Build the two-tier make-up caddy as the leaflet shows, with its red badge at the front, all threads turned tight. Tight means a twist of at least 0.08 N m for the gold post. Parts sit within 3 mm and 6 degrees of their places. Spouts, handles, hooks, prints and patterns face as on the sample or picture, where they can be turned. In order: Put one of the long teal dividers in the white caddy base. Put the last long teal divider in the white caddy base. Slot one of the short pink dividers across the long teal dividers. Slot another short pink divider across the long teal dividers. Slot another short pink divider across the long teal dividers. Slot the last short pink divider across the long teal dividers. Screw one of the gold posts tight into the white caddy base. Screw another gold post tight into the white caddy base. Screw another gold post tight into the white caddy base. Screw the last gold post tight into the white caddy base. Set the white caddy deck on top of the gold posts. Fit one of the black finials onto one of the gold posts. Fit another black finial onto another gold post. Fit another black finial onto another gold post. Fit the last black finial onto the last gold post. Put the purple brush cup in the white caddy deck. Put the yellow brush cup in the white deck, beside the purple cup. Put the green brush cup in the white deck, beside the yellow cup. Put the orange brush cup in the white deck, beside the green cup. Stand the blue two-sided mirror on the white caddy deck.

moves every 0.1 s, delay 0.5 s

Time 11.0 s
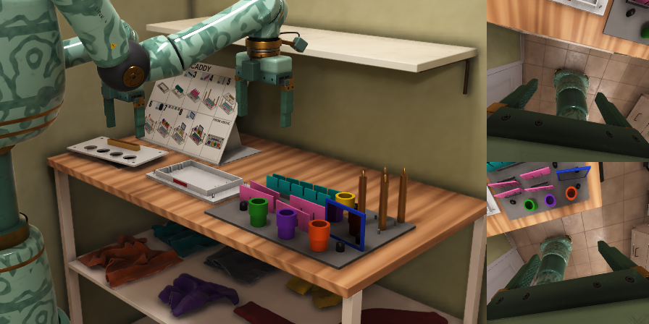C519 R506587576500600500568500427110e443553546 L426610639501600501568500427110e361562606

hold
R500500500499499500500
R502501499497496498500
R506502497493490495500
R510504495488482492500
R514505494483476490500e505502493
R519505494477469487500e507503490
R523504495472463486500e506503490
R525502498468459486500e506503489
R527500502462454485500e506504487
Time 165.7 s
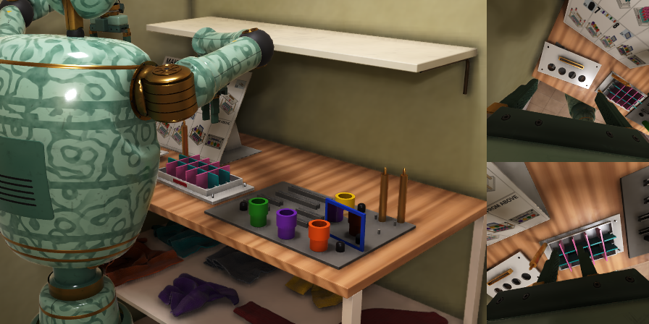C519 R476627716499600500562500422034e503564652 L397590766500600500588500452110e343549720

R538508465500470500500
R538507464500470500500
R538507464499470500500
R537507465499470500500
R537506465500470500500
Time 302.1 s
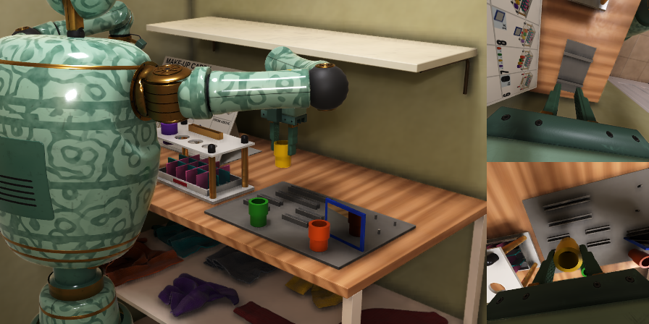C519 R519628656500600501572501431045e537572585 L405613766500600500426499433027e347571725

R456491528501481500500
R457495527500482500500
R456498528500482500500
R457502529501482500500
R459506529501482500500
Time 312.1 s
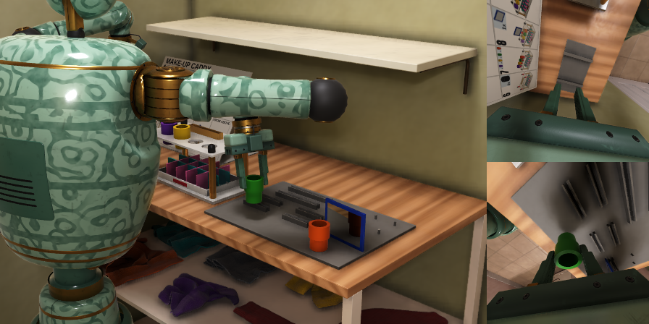C519 R501642634510597477592500539046e537579588 L405613766500600500426499433027e347571725

R480476540
R475484540
R470490540e476495543
R466498537500500501500
R463505533500501501500
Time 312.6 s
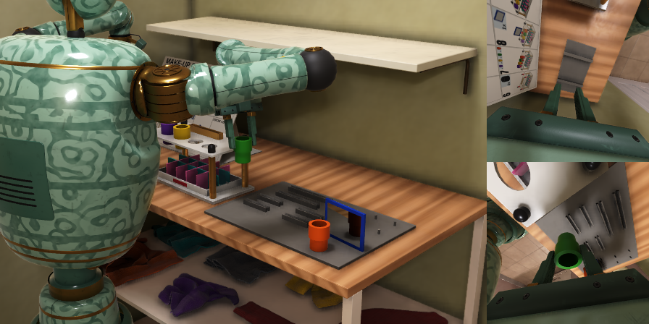C519 R495623654510597477592499539046e533567610 L405613766499600500426499433027e347571725

R463510526
R466511520
R475509514500501501500
R483507510
R492504504
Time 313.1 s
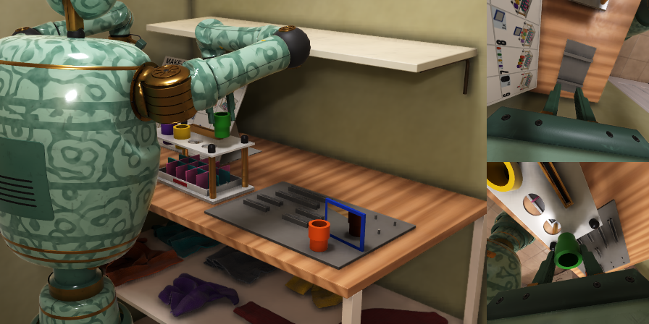C519 R481615677511597477592499539046e521560634 L405613766499600500426499433027e347572725

hold
hold
hold
R500500500
R500502500
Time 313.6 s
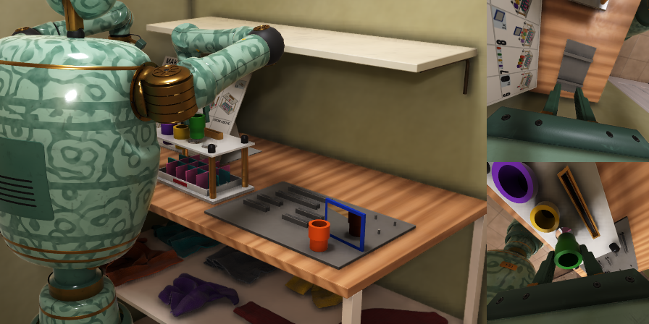C519 R465620688510597476593500537046e508562648 L405613766500600500426499433027e347572725

R500504499
R500505499
R500505499
R500504499
R500504500
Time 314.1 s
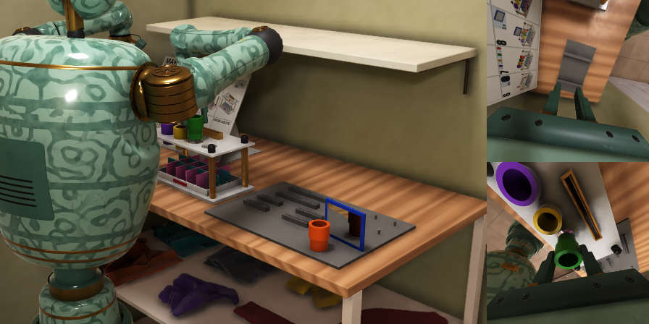C519 R464620688509597477593500537046e508563648 L405613766500600500426499433027e347572725

R500505500
R500505499e501507500
R500504499e501507500
R499504499
R499504500
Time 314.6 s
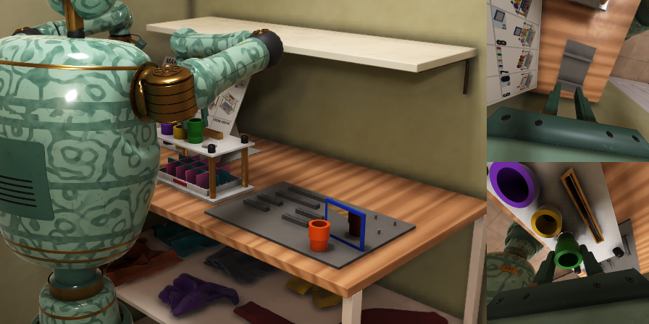C519 R464623688509597477593500538046e508564648 L405613766500600500426499433027e347572725

R500505500
R500505499
R500504499
R500504499
R500505500
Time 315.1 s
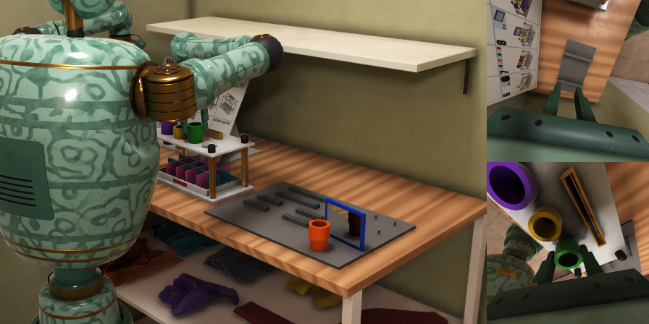C519 R464626688509597477593500537046e509567648 L405613766500600500426499433027e347571725

R500505500
R499504499
hold
hold
hold
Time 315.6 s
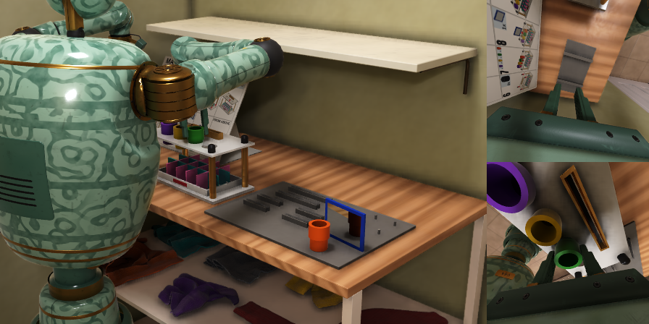C519 R465629688509597477593500537046e509569649 L405613766500600500426499433027e347571725

R500501499500500500512
hold
hold
hold
R500499500
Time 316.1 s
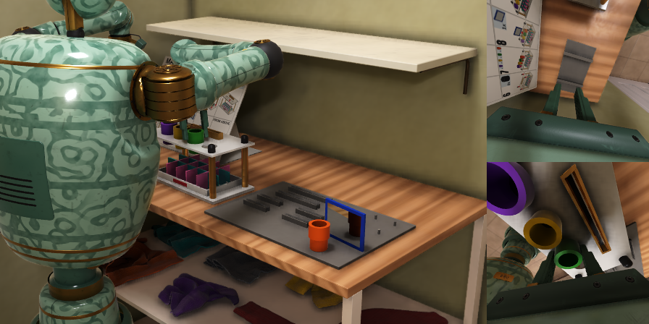C519 R464630688510597477593500537046e509570649 L405613766500600500426500433027e347571725

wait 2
R499491501
R498482503
R499478502
R502478498501500501500
R509483487
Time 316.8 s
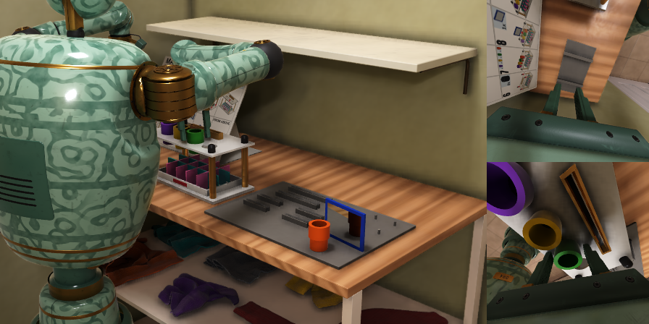C519 R465631688510597477593500538058e509571649 L405613766500600500426499433027e347571725

R518490475501500501506
R525497465502500501500e532503468
R529501459502500502500
R531506457502500502500
R531508458502500501500
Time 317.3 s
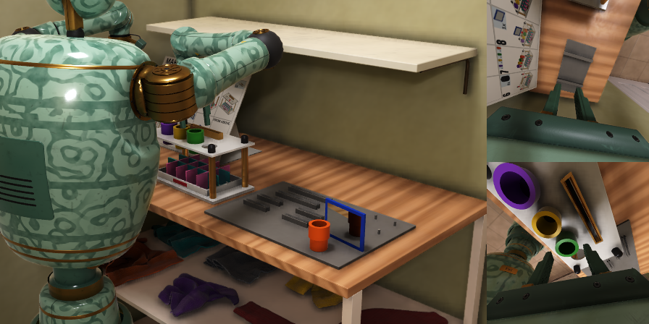C519 R465621688509597478593500538058e508564648 L404613766500600500426499433027e347571725

R531509458502500501500
R532510459502500501500
R533512459502500501500
R533513459501500501500
R532513459501500501500
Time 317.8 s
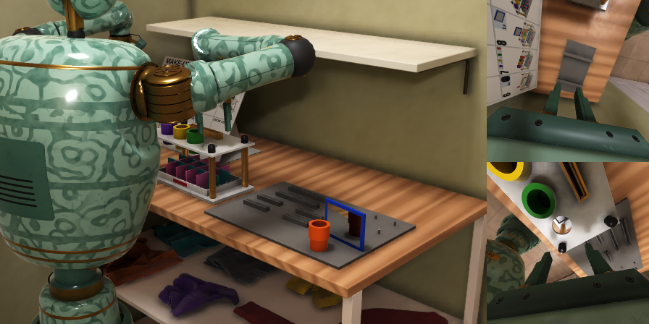C519 R479621668506598482593501538064e525565629 L405613766500600500426499433027e347572725

R532513459502500501500
R532514458502500501500
R531514459502500501500
R530513459502500501500
R530513459502500500500
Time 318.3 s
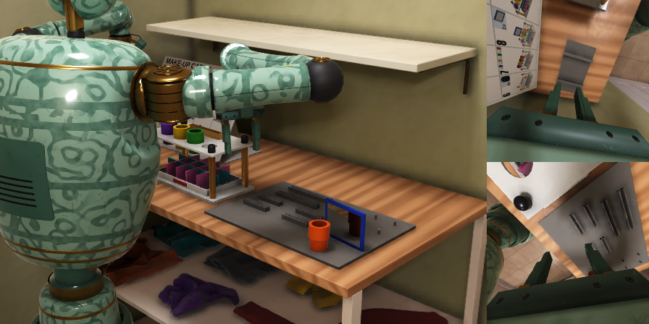C519 R497628646504599487593501538064e536572597 L405613766500600500426499433027e347572725

R530513458503500500500
R529513457503499501500
R528513457503499500500
R527513457503499500500
R526512461502499500500e470505469
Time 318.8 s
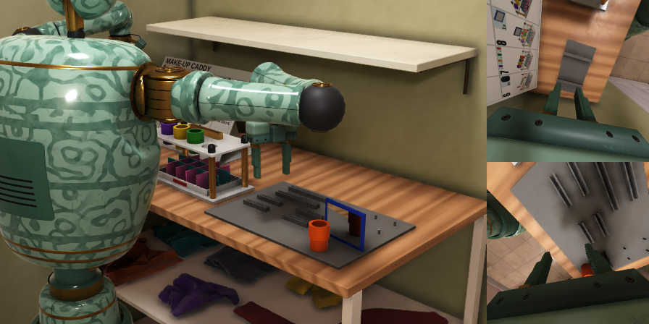C519 R514635623501600492593502538064e532577561 L405613766500600500426499433027e347572725

R524510466502500500500e475507477
R518508476502500500500e483505486
R512506485e491504493
R506502493
hold
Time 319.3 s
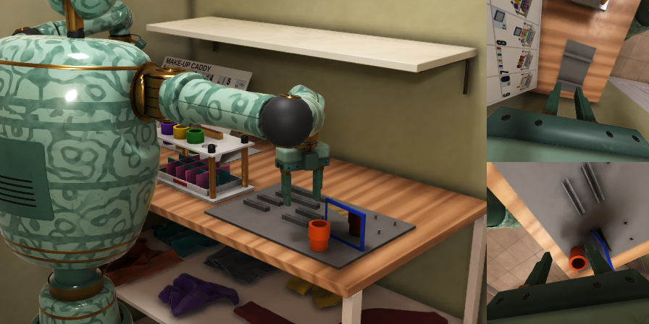C519 R529643600500600498592501539064e514576533 L405613766500600500426499433027e347572725

hold
hold
R500506501501500500500
R500512502
R500517501
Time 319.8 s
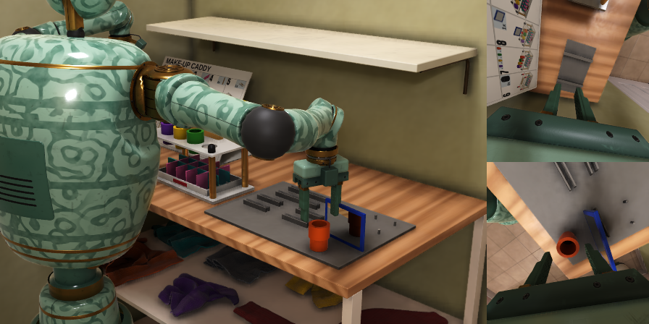C519 R536646590500600500592500539064e505578526 L405613766500600500426499433027e347571725

R500519500
R500516500
R500511500e501505501
R499505500
hold
hold
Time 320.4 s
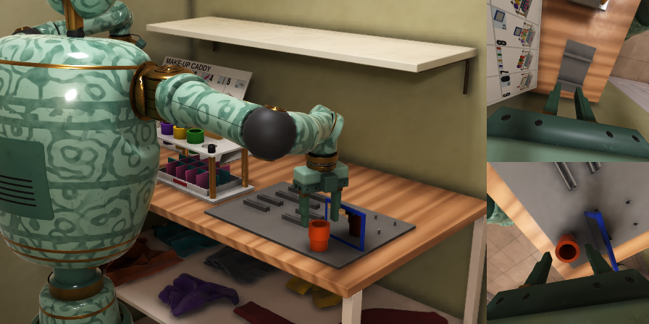C519 R536651590500600501592500539064e506579527 L405613766500600500426500433027e347571725

R500500499500500500460
R500500499500500500460
R500500500500500500460
R500499500500500500490
R500499500500500500490
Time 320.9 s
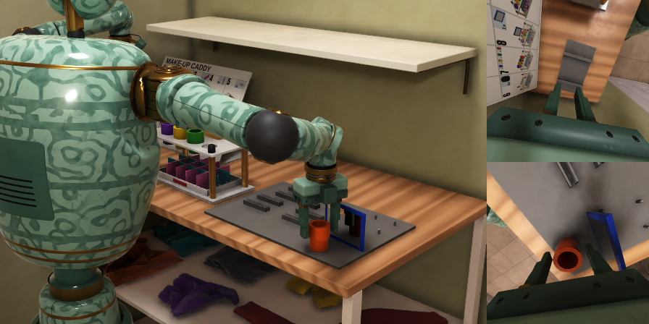C519 R536656591500600501592500539064e507581527 L405613766500600500426500433027e347572725

R500500500500500500490
hold
hold
hold
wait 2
R499492501
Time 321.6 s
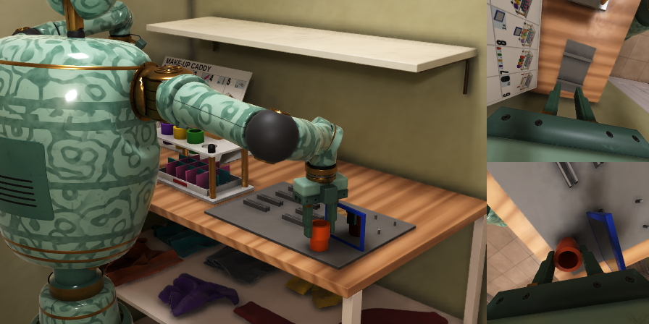C519 R537656591500600501592500539046e507580528 L405613766500600500426499433027e347572725

R497484505
R490482515
R484482527
R480482537e522498519
R477482542e527500527
R475482542501500501500
R473481542
R473482542
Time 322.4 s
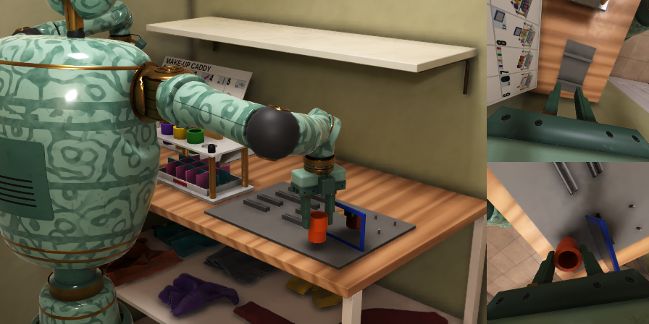C519 R535651594500600501592499539046e508579528 L405613766500600500426500433027e347572725

R474482542
R474481542
R474481542501501500500
R475479542
R476478542
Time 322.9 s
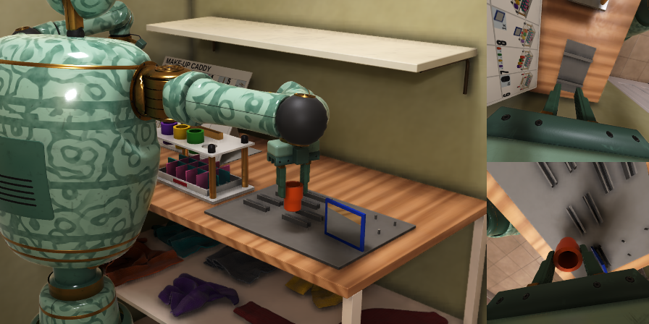C519 R522641616500600501592500539046e522577544 L405613766500600500426499433027e347571725

R476478542501500500500e507485554
R476479542
R474480542
R472483540
R468488538
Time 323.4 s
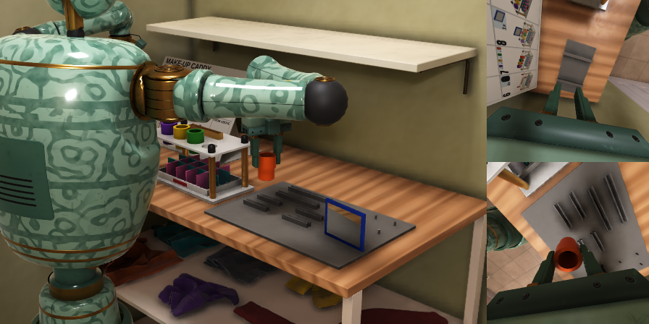C519 R508630639500600501592500539046e535576571 L405613766499600500426499433027e347571725

R464494536500501500500
R463501530
R465507521500500501500
R473508512500500501500
R482507505
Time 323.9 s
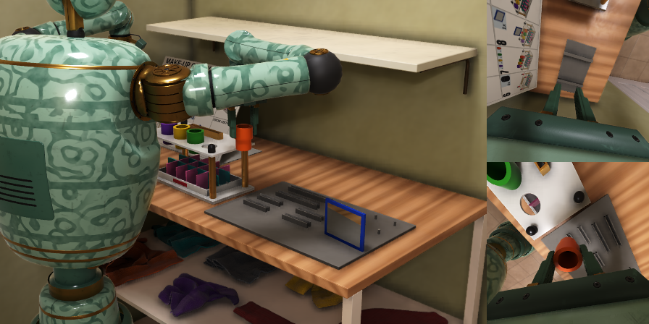C519 R495620663500600502592499538046e535567602 L405613766500600500426499433027e347571725

R491504501
R497501500
hold
hold
hold
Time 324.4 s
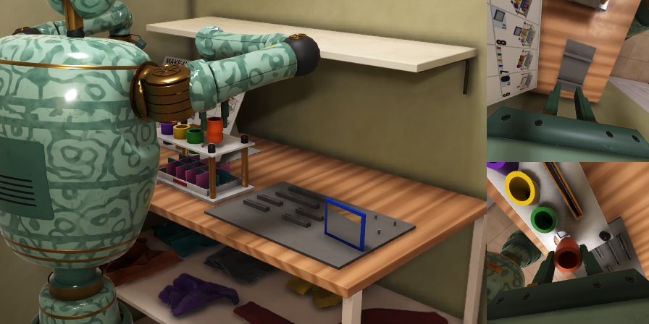C519 R476620677500600500593500538046e527564625 L405613766500600500426499433027e347571725

R500502499
R499504500499500500500
R499504500
R500504500
R500505499
R500505499
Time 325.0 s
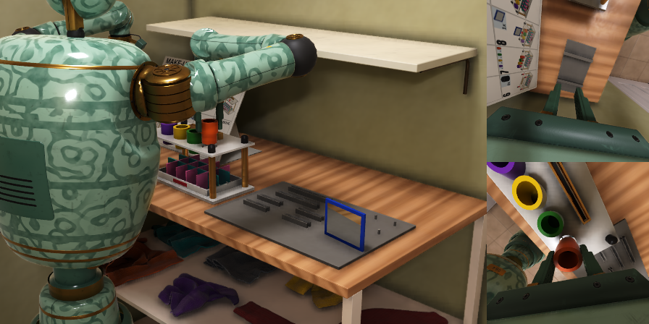C519 R474621678500600501593500538046e526564627 L405613766500600500426499433027e347571725

R499504500
R499504500
R500505499
R500505499
R500504499
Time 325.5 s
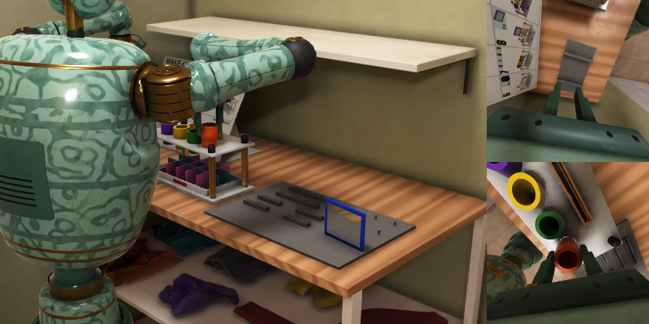C519 R474624678500600500593500538046e526566628 L405613766500600500426499433027e347571725

R500504499
R500504500
R500505500
R499505500
R499504499
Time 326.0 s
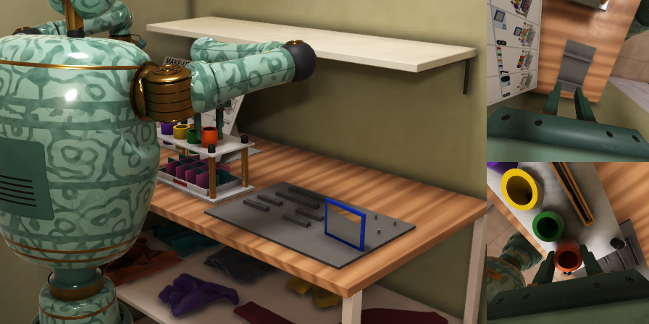C519 R474627678500600500593500538046e526568628 L405613766500600500426499433027e347571725

R500504499
R500504499
R500502500
hold
hold
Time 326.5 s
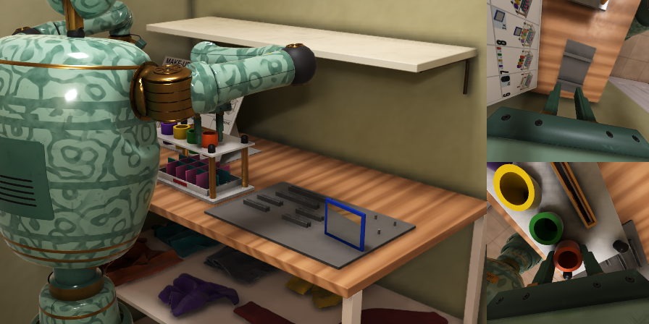C519 R474630678500600500593500538046e526570628 L405613766500600500426499433027e347571725

R500501500500500500512
hold
hold
hold
R499499499
hold
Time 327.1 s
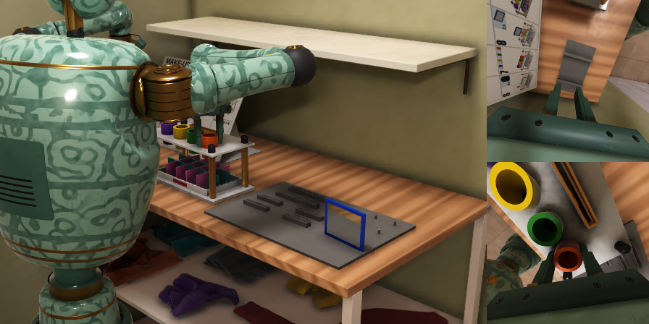C519 R474631678500600500593500538046e526570628 L405613766500600500426500433027e347571725

hold
hold
R500491499
R500481499
R502477497
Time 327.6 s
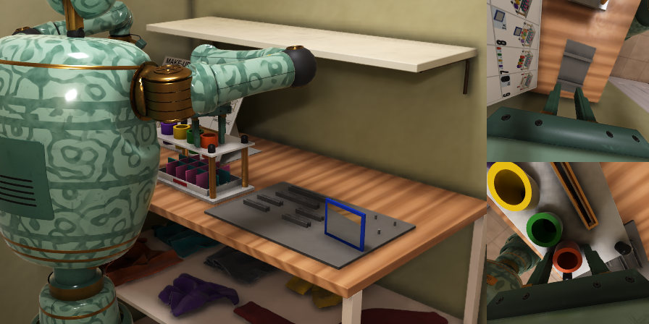C519 R474631678500600500593500538058e526571629 L405613766500600500426499433027e347571725

R505478493500499500500
R514485484
R523493474499498500466
R531500467499497500500
R536505464500497500500
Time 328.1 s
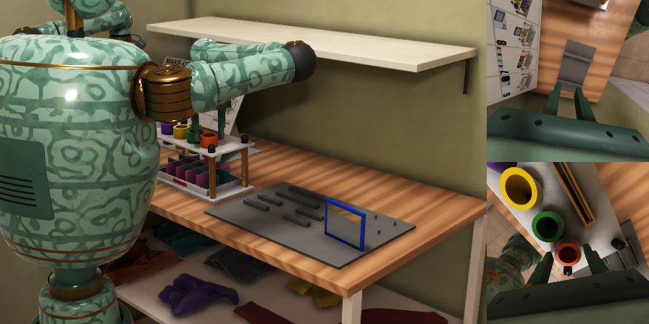C519 R474626678500600500593500538058e526568628 L405613766500600500426499433027e347571725

R537508463500497500500
R538508463500496500500
R538508463499496500500
R538509462499497499500
R538509462500497499500
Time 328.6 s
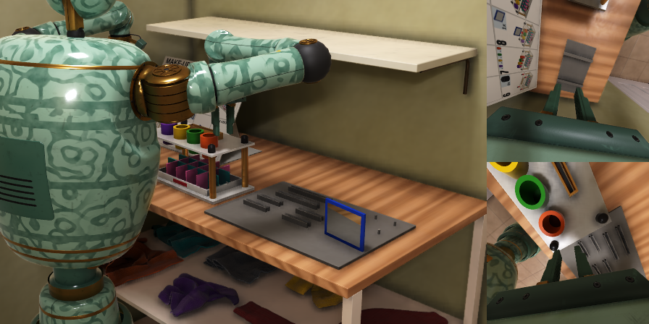C519 R485622665500600500591500541024e532565614 L405613766500600500426499433027e347571725

R538509463500497499500
R538509463499497499500
R538509462499497500500
R537509462500497500500
R537509462500497499500
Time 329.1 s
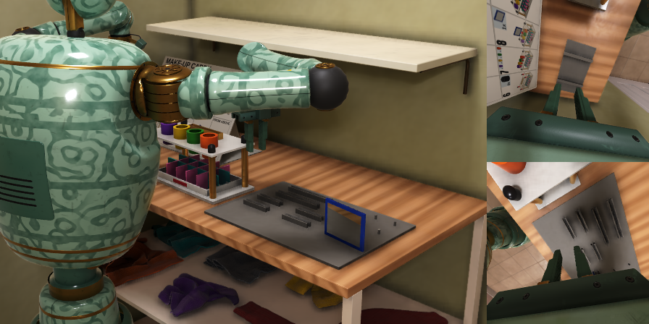C519 R506626645499600500588500547024e536572582 L405613766500600500426499433027e347571725

R537508462499497499500
R537508462499497499500
R536508462500497500500e481507472
R535508462500497500500
R532507465500497499500
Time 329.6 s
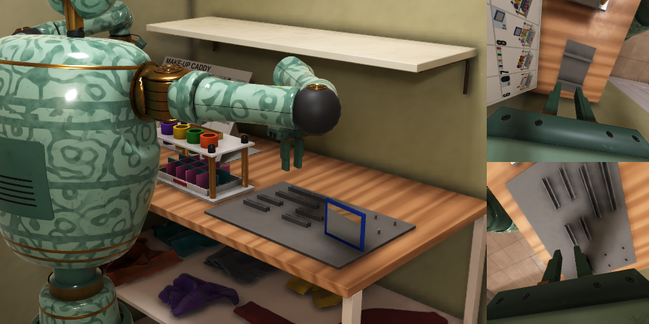C519 R526631625499600501585500552024e529576554 L405613766500600500426499433027e347571725

R529507468500497499500
R522505476
R514503485500499499500
R506501493
hold
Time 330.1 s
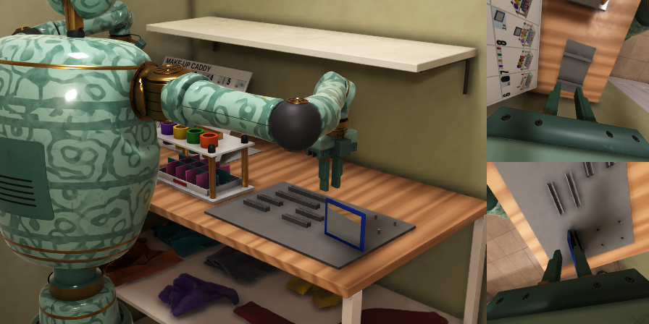C519 R545636604499600501582500557024e518579538 L405613766500600500426500433027e347571725

R500499500
hold
hold
hold
R499506500
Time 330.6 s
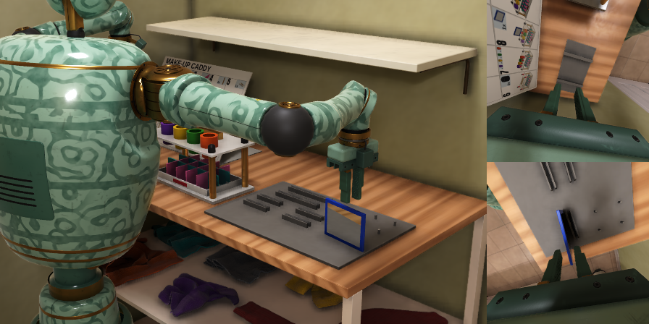C519 R554638594500600501581499559024e514579534 L405613766500600500426499433027e347571725

R499512500499500500500e501504501
R499517500e502505502
R500519500e501504501
R500516500
R499512500
R499506500
hold
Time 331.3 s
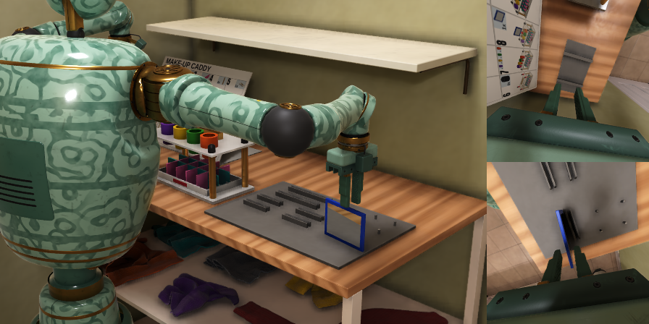C519 R554642595500600500581500559024e514580534 L405613766500600500426499433027e347572725

hold
R500500500500500500476
hold
hold
hold
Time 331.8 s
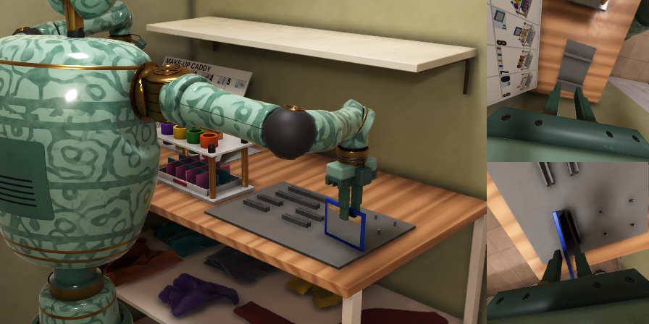C519 R554648595500600500581500559024e515581535 L405613766500600500426500433027e347571725

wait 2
R500490499
R499481501
R494477508
R488478517
R480479528500499501500
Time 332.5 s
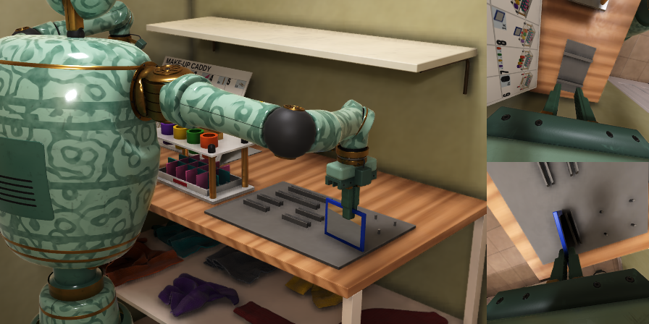C519 R554649595500600500581500559005e515581535 L405613766500600500426499433027e347571725

R474481536
R471481541501499500500e518498522
R470480542501498500500
R470480542501498501500
R469480542
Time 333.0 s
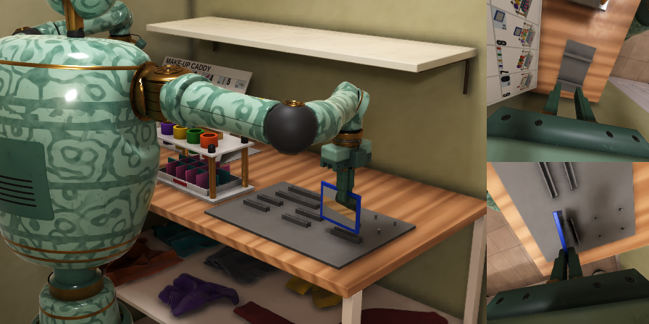C519 R550639600500600500581500559005e516579536 L405613766500600500426499433027e347571725

R470479541501499501500
R469479541
R469479540501499500500
R469479541501498500500e513488548
R468480541
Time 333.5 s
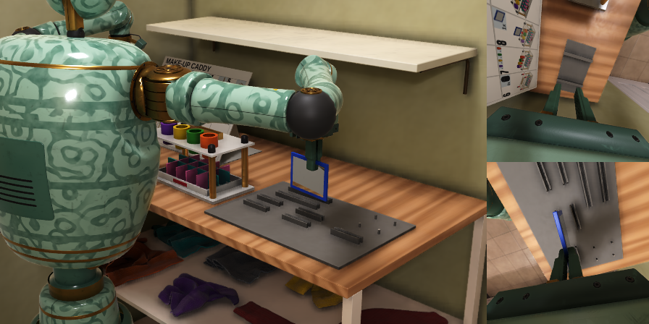C519 R534628623500600501579500561005e526577549 L405613766500600500426499433027e347571725

R468481540500499501500
R467482540
R468484540501499500500
R467485541501498500500
R466487541
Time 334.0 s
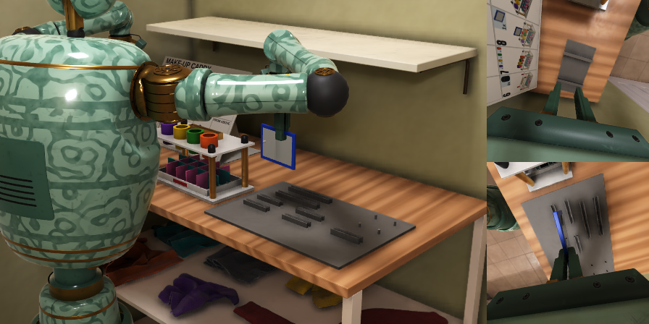C519 R518617646499600501577500563005e535573573 L405613766499600500426499433027e347571725

R466490541501499500500
R466492542501499500500
R466495542500499500500
R465499542500499500500
R468504538501499500500
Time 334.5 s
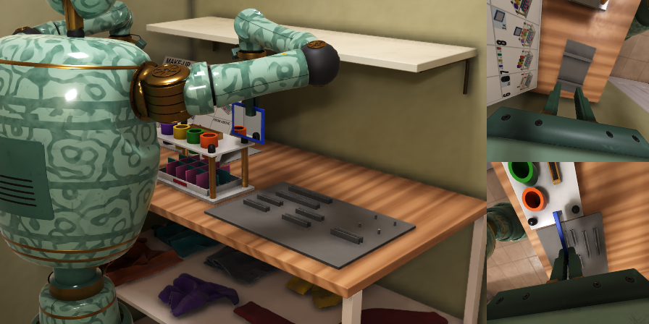C519 R500608668499600501576500565005e535564602 L405613766499600500426499433027e347571725

R472507533501499500500
R480508525500499500500
R488507516
R495504508
R499501502501500500500
